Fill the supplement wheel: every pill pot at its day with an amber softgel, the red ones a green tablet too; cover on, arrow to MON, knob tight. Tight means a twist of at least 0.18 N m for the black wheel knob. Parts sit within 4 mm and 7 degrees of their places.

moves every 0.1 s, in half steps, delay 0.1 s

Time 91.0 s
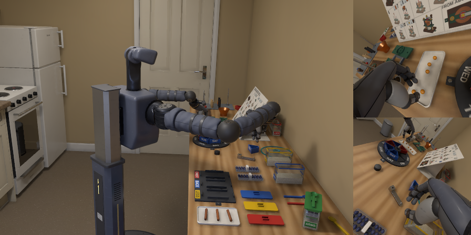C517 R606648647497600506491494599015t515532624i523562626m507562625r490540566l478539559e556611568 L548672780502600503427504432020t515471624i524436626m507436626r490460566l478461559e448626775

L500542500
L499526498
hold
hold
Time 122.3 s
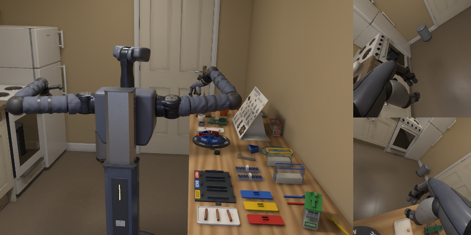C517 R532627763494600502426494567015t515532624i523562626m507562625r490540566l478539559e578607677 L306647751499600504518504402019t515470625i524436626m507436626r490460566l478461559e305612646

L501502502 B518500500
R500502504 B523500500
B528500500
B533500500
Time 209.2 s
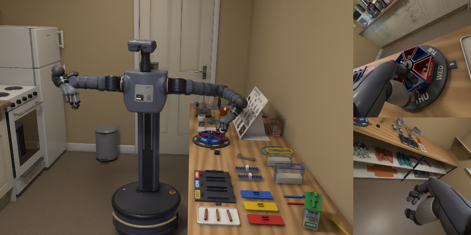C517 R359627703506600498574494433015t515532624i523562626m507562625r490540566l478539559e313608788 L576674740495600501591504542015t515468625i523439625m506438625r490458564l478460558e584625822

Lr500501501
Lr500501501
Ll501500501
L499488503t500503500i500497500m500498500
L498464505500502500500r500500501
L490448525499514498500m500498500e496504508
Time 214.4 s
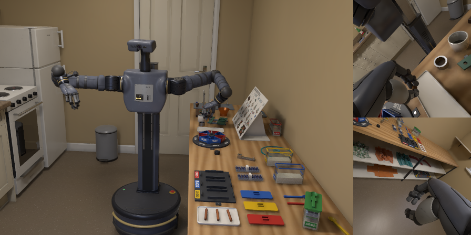C517 R358627703506600498574494433015t515532624i523562626m507562625r490540566l478539559e313608788 L559662778497600501595504470005t515463625i524444626m507442626r490459558l478459553e575604842

L546500378
L542500379
L538508390
L533524411
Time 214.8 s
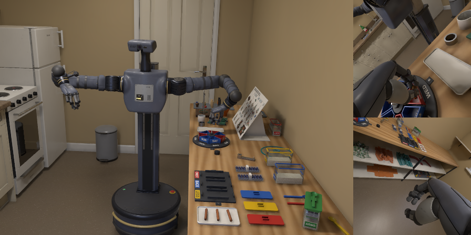C517 R359627703506600498574494433015t515532624i523562626m507562625r490540566l478539559e313608788 L568662751496600502595505470005t515463625i524444626m507442626r490458558l478459553e586607816

L523536442
L510542475
L503532497
L501514502
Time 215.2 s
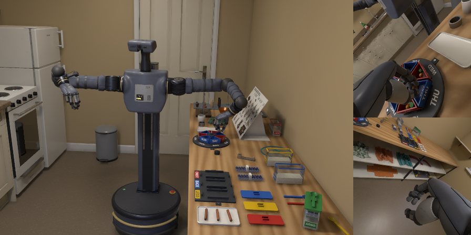C517 R359627703506600498574494433015t515532624i523562626m507562625r490540566l478539559e313608788 L573669738496600502595505470005t515463625i524444626m507442626r490458558l478459553e588610802

L501504502499500498500
hold
hold
L500500500t500496499i499502499m500503499
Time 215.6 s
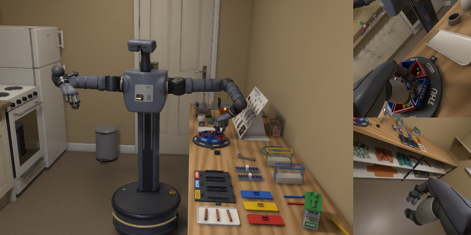C517 R359627703506600498574494433015t515532624i523562626m507562625r490540566l478539559e313608788 L573671738497600501595503470004t515462625i524444626m507442626r490458558l478459553e588610802

L500498500t500501500i500501500m500501500
Lt500502500i500498500m500498500
L500496500t500502500i500497500m500497500
Lt500503500i500496500m500496500
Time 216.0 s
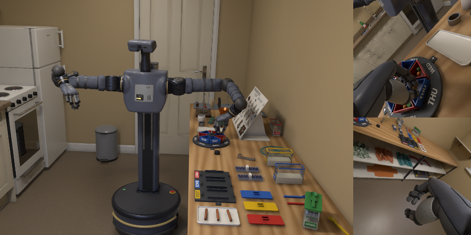C517 R359627703506600498574494433015t515532624i523562626m507562625r490540566l478539559e313608788 L573671738497600501595503470007t515465625i524444626m507442626r490458558l478459553e588610802

Lt500506500i500492500m500493500r500500502l500500501
Li500494500m500496500r500501504
Lm500498499l501503503
Lr500500504l501502504
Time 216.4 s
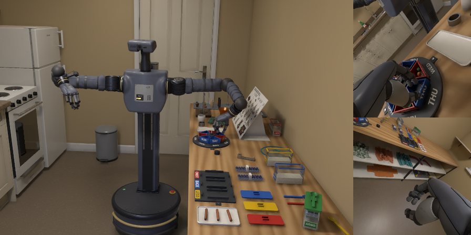C517 R359627703506600498574494433015t515532624i523562626m507562625r490540566l478539559e313608788 L573670738497600501595503470019t515470625i524436626m507435626r490459560l478459553e588610802

Li500501500r500499503l500500503
L499496498500498500500t500503499i500498499m500498500r500500502l500500503
L504478492500490500500t500511499i500489499m500489500r500500502
L510460481500478500500t500515500i500485500m500486500
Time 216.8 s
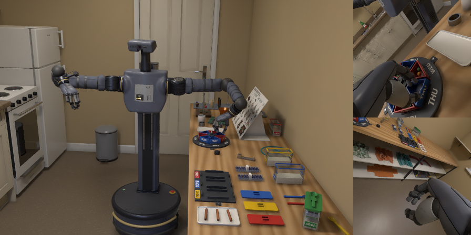C517 R359627703506600498574494433015t515532624i523562626m507562625r490540566l478539559e313608788 L573670738497600501595503470021t515471625i524435626m507435625r490459564l478460557e588610802

L524462457499450498500r500501501l501500501
L539474432499424498500t500506500r500501501
L548488418500410500500
L553496414500406500500e502508493
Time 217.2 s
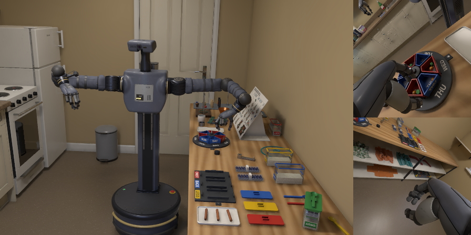C517 R359627703506600498574494433015t515532624i523562626m507562625r490540566l478539559e313608788 L578663729497600500600503505049t515485625i524421626m507421625r490460565l479461559e588610802

L558500416499404498500
L564500420499404496500
L569500429499404498500
L576500435499404498500
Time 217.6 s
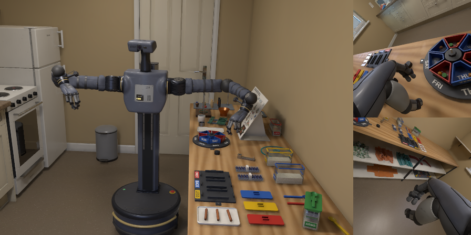C517 R359627703506600498574494433015t515532624i523562626m507562625r490540566l478539559e313608788 L591662711498600499572502569050t515485624i524421626m507421625r490460566l479461559e589611800

L584502445499404498500
L589500452499404496500
L595500462501404497500
L596500470501404497500
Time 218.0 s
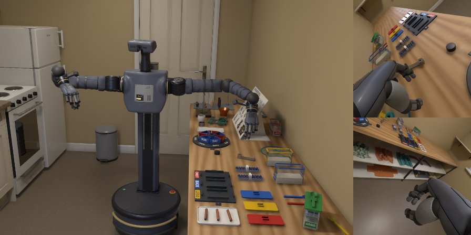C517 R359627703506600498574494433015t515532624i523562626m507562625r490540566l478539559e313608788 L609662698499600499509501600050t515486624i524421626m507421625r490460566l479461559e589610797

L599502480499404498500
L601502490499404498500
L602502498501402497500
L598504499503404497500
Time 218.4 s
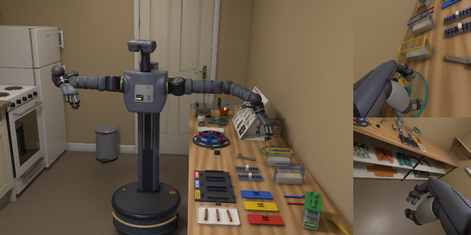C517 R359627703506600498574494433015t515532624i523562626m507562625r490540566l478539559e313608788 L630662694499600499442500581050t515486624i524421626m507421625r490460566l479461559e588613789

L584518501501408497500e485520414
L565532501501414497500e476520408
L539534500503432497500e473514423
L515532501503454497500e479514444
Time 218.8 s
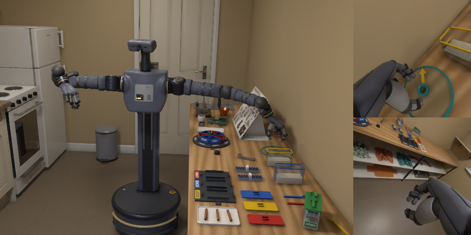C517 R359627703506600498574494433015t515532624i523562626m507562625r490540566l478539559e313608788 L648666694499600499403499526050t515486624i524421626m507421625r490460566l479461559e585617772

L504518500501476497500
hold
hold
hold
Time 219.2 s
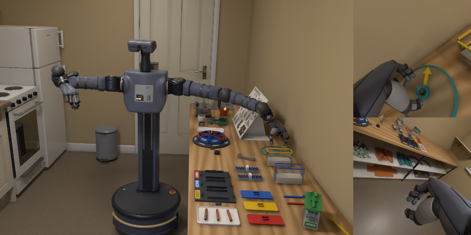C517 R359627703506600498574494433015t515532624i523562626m507562625r490540566l478539559e313608788 L650670694500600500400500504050t515486624i524421626m507421625r490460566l479461559e582619764

L499522503
L499544503
L501550502
L500544500
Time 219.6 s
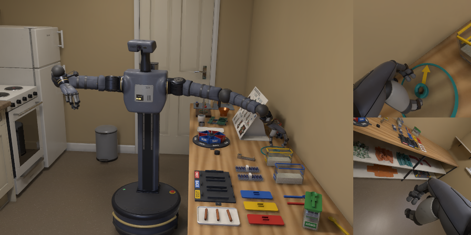C517 R359627703506600498574494433015t515532624i523562626m507562625r490540566l478539559e313608788 L650675694500600500400500505050t515486624i524421626m507421625r490460566l479461559e582621764

L500526500
hold
hold
hold
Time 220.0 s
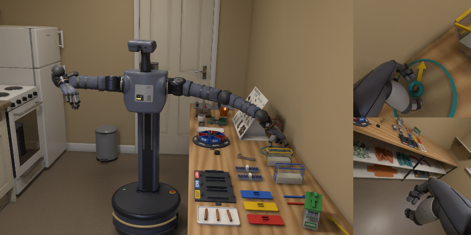C517 R359627703506600498574494433015t515532624i523562626m507562625r490540566l478539559e313608788 L650681694500600500400500504050t515486624i524421626m507421625r490460566l479461559e581623763

Lt500495500i500505500m500504500
Lm500505500
Lt500495500i500506500m500505500
Lt500496500i500506500m500505500
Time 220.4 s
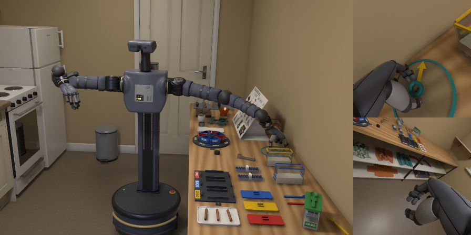C517 R359627703506600498574494433015t515532624i523562626m507562625r490540566l478539559e313608788 L650681694500600500400500505042t515482624i524425626m507425625r490460566l479461559e581623763

Lt500496500i500506500m500505500
Lt500496500i500503500m500505500
Lt500501500i499500500m500505500
Lt500497499i499504499m500501499
Lt501491499i499507499m500502499r500500499l500500499
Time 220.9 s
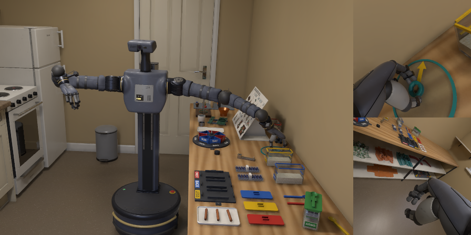C517 R359627703506600498574494433015t515532624i523562626m507562625r490540566l478539559e313608788 L650681694500600500400500505036t515480625i524428626m507430626r490460566l479461559e581623763

Lt501488498m499503499r500500497l500500497
hold
Lt501488498i499507499m500505499r500500497
Li499508498r500500497l501499498
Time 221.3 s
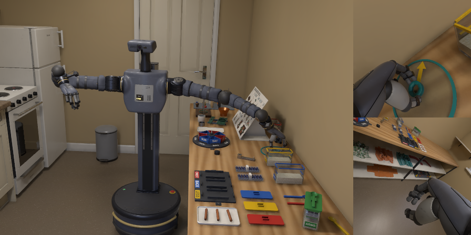C517 R359627703506600498574494433015t515532624i523562626m507562625r490540566l478539559e313608788 L650681694500600500400500505034t515479624i524430626m506431625r490460563l479461557e581623763

Ll501499498
Lr500500497l501499498
L500496500l500500498
L500474500500502500500r500499497l500500498
L500446500500504500500t500487497l500500498
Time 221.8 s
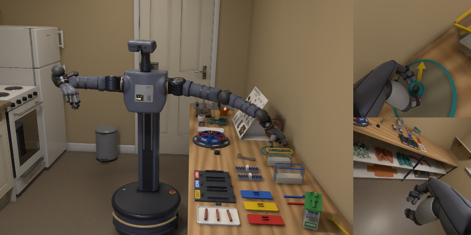C517 R359627703506600498574494433015t515532624i523562626m507562625r490540566l478539559e313608788 L650680694500600500400500505033t515479624i524430626m507431625r490460559l479460553e581623763

L499412503500506500500r500499498l500499498
L495390504500510500500m500505498r500499498
L470392511500526500500t501485497i499508498m500506498l500499499
L445410523500542500500i499509498r500499499
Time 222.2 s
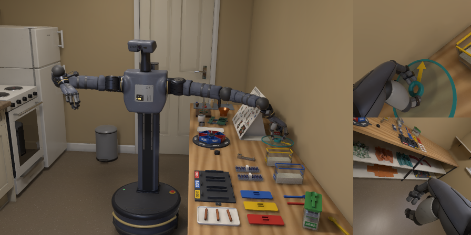C517 R359627703506600498574494433015t515532624i523562626m507562625r490540566l478539559e313608788 L649661694500600500401500512033t515479624i524430626m507431625r490459557l478459551e583618767

L422442536500558500500r500498499
L403476543501570502500
L387496547501578502500
L381502547501580502500e498478620
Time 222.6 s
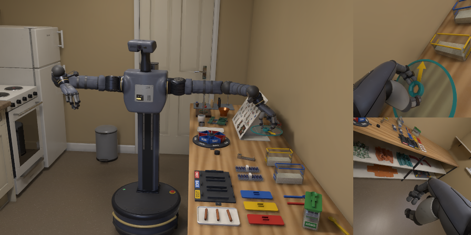C517 R359627703506600498574494433015t515532624i523562626m507562625r490540566l478539559e313608788 L631650702501600500416501554033t515479624i524430626m507431625r490457556l478458551e588612790

L381502547501580502500e491488602
L381502547500580504500e487494586
L382504549501582504500
L383502548501582502500
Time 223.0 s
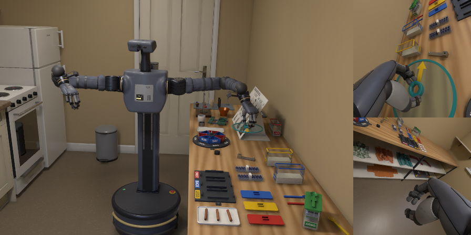C517 R359627703506600498574494433015t515532624i523562626m507562625r490540566l478539559e313608788 L605650712501600500461500592033t515479624i524430626m507431625r490457556l478458551e587609812

L383502548499582503500
L383500546500580504500e488514541
L383502546501580504500e492520524
L385504545501580502500e495516510
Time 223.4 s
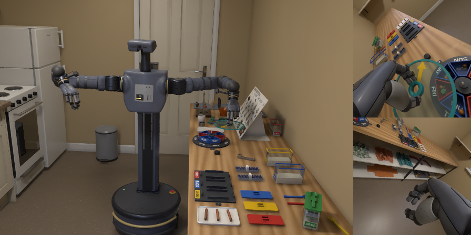C517 R359627703506600498574494433015t515532624i523562626m507562625r490540566l478539559e313608788 L580650723501600499520500598033t515479624i524430626m507431625r490457556l478458551e584610824

L400516540501580502500e501516502
L420530532501576504500e506514487
L449542519501562504500e509508478
L476544509501544502500e511504477
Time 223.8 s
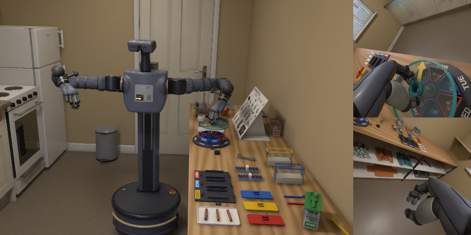C517 R359627703506600498574494433015t515532624i523562626m507562625r490540566l478539559e313608788 L560655731501600499570500571033t515479624i524430626m507431625r490457556l478458551e584613825

L493530503501524502500e507502485
L498512501e504500492
Le501500497
hold
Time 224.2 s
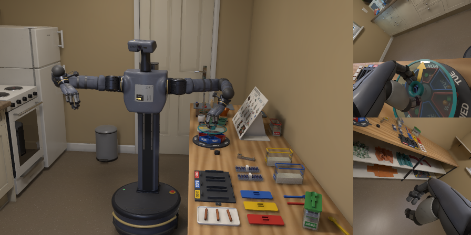C517 R359627703506600498574494433015t515532624i523562626m507562625r490540566l478539559e313608788 L559660731500600499580501560033t515479624i524430626m507431625r490457556l478458551e585614822

L500500500
L500508500502502499500
L498522501502504499500
L498526501500504500500
L500522500500504500500t502485497
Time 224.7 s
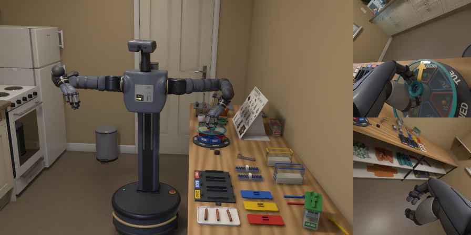C517 R359627703506600498574494433015t515532624i523562626m507562625r490540566l478539559e313608788 L558663732500600500581500559033t515479624i524430626m507431625r490457556l478458551e585614821

L500518500
L500518500
L500518500
L500516500
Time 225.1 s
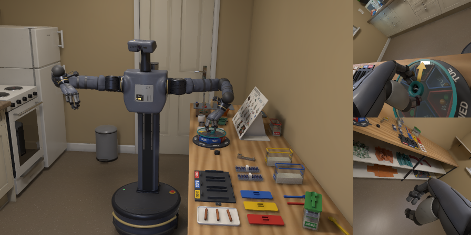C517 R359627703506600498574494433015t515532624i523562626m507562625r490540566l478539559e313608788 L558667732500600500582500557033t515479624i524430626m507431625r490457556l478458551e585613821

L500510500
hold
hold
L498500501t501486497i499508498m499506498
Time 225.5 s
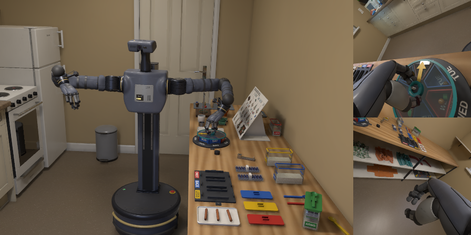C517 R359627703506600498574494433015t515532624i523562626m507562625r490540566l478539559e313608788 L559670731500600500582500557033t515479624i524430626m507431625r490457556l478458551e585613821

Lt501494499i500503499m500503499
Lt500501500i500499500m500499500
Lt500502500i500498500m500498500
Lt500503500i500497500m500497500
Lt500503500i500496500m500496500
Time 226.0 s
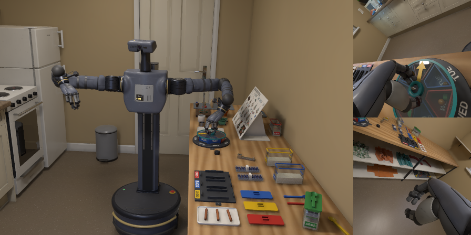C517 R359627703506600498574494433015t515532624i523562626m507562625r490540566l478539559e313608788 L558670732500600500582500557037t515481624i524429626m506430625r490457556l478458551e585613821

Lt500507500i500492500m500491500r500501502l500501501
Lt500504500r500502506l501502505
Lt500502500i499496500r500502504l500501504
Lr500503504l500501503
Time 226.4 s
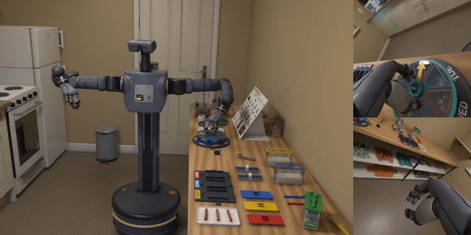C517 R359627703506600498574494433015t515532624i523562626m507562625r490540566l478539559e313608788 L558670732500600500582500557050t515486624i524421626m506421625r490458559l479460554e585613821

Lr500502504l500500502
hold
Ll500500502
Lr500500502
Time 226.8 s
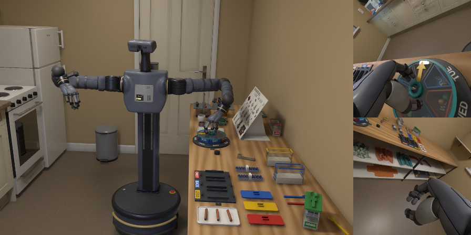C517 R359627703506600498574494433015t515532624i523562626m507562625r490540566l478539559e313608788 L558670732500600500582500557051t515486624i524421626m506420625r490461564l478460557e585613821

Ll500500502
Lr500499502l501501502
L499484496
L496464489
L481454460
L464454426
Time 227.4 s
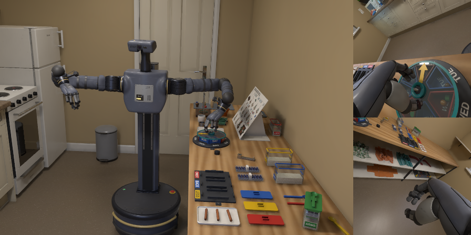C517 R359627703506600498574494433015t515532624i523562626m507562625r490540566l478539559e313608788 L558666730500600500582500557051t515486624i524421626m506420625r491460566l479461559e585613820

L453462402
L448472391
L445474388
L445474388
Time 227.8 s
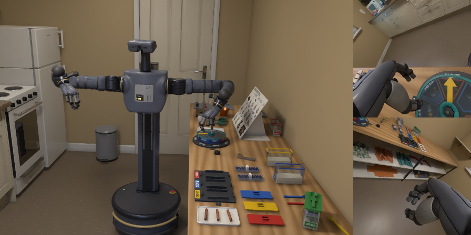C517 R359627703506600498574494433015t515532624i523562626m507562625r490540566l478539559e313608788 L549658711500600501582500557051t515486624i523421626m506420625r491460566l479461559e589613799

L445474388
Re501500502 L445474388e472490380
L447474392
L451476399
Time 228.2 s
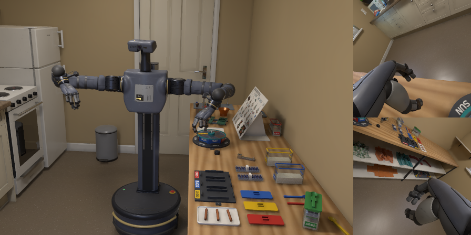C517 R359627703506600498574494433015t515532624i523562626m507562625r490540566l478539559e313608788 L537652687500600501582500557051t515486624i523421626m506420625r491460566l479461559e585613771

L461482419
L472486442
L486492469
hold
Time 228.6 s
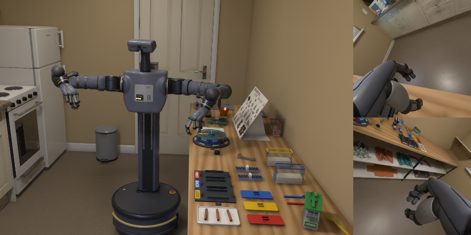C517 R359628703506600498574494433015t515532624i523562626m507562625r490540566l478539559e313608788 L527648669500600501582499557051t515486624i523421626m506420625r491460566l479461559e576611753

hold
hold
L500500500
hold
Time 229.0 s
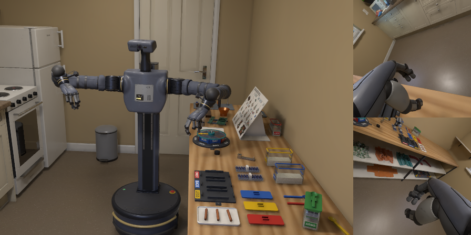C517 R359627703506600498574494433015t515532624i523562626m507562625r490540566l478539559e313608788 L527647667500600500582500557051t515486624i523421626m506420625r491460566l479461559e576611752

B500500502
B500500513
B500500531
R504500499 L505500502 B500500548
B500500559
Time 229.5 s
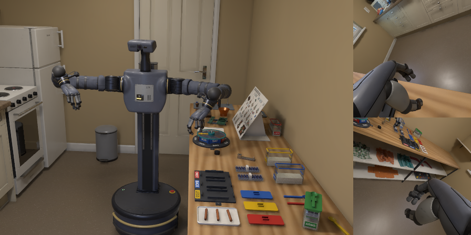C517 R363628699506600498577494436015t515532624i523562626m507562625r490540566l478539559e314608783 L532647671501600500580500560051t515486624i523421626m506420625r491460566l479461559e578611757

R506498500 B500500562
L503500501 B500500557
B500500546
L496498500 B500500530
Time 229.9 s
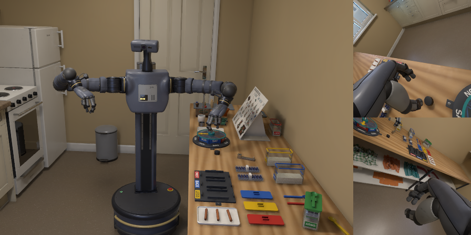C517 R387627685506600499587494451015t515532624i523562626m507562625r490540566l478539559e323608758 L559648688500600500568500574051t515486624i523421626m506420625r491460566l479461559e587611781

R496500500
R494500500 L494500496
hold
hold
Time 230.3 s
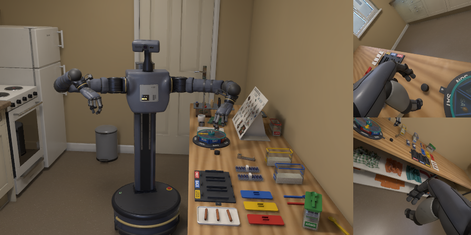C517 R393627682506600499590494456015t515532624i523562626m507562625r490540566l478539559e326608752 L565648694500600500564500577051t515486624i523421626m506420625r491460566l479461559e589611788

hold
L502502499500498500500t500499500i500501500m500501500
L500510494500486500500t500498500
L495520487500468500500t500493500i500503500m500503500r500500499l500499499
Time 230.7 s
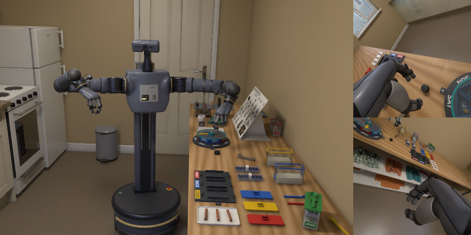C517 R393627682506600499589494456015t515532624i523562626m507562625r490540566l478539559e326608752 L565648693500600500563500577050t515486624i523421626m506420625r491460566l479461559e589611787

L495534476500446500500t500498500i500501500m500501500l500499500
L495546470500430500500t500494499i500504499m500503499
L495552470500420500500t499500500i500502500m500502500r499500500l500500501
L494554472500418500500t500496500i500502500m500502500
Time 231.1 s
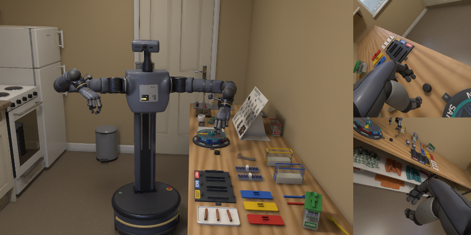C517 R393627682506600499589494456015t515532624i523562626m507562625r490540566l478539559e326608752 L564655688500600501531499595043t515481624i523423625m506423625r491460566l479460559e589612788

L493556477497420499500t500502500e491504469
L496554482497424499500e486502463
L498542490498438501500e487506464
L500528496500458500500
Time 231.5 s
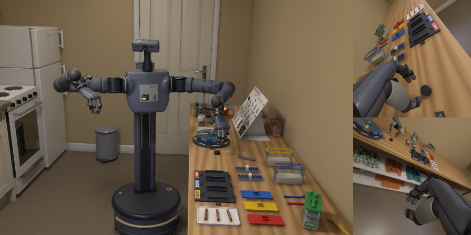C517 R393627682506600499589494456015t515532624i523562626m507562625r490540566l478539559e326608752 L563667683500600500473500596041t515481624i523425625m506425625r490460566l479461560e587613782

L500514500500478500500
L500504500
hold
L500500500
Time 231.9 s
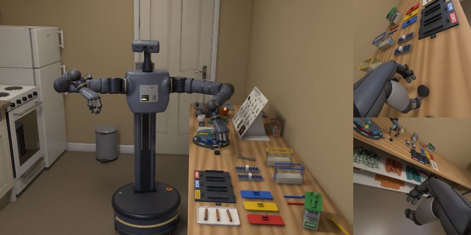C517 R393627682506600499589494456015t515532624i523562626m507562625r490540566l478539559e326608752 L563671683500600500454500589042t515482624i523425625m506425625r490460566l479461560e585614779

L500504500
L498520501
L496540501
L496548501
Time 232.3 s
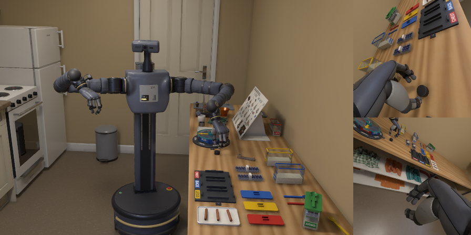C517 R393627682506600499589494456015t515532624i523562626m507562625r490540566l478539559e326608752 L562672683500600500454500589042t515482624i523425625m506425625r490460566l479461560e585615778

L500544500
L500528500
hold
hold
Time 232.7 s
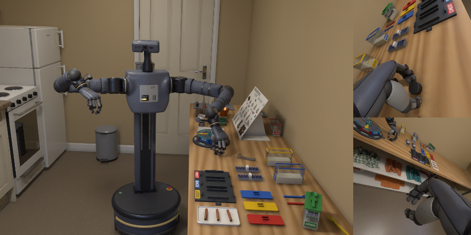C517 R393627682506600499589494456015t515532624i523562626m507562625r490540566l478539559e326608752 L562681683500600500454500589042t515482624i523425625m506425625r490460566l479461560e585618777

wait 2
Lt500497500i500503500m500503500
Lt500496500i500505500m500504500
Lt500496500i500505500m500504500
Lt500496500i500505500m500504500
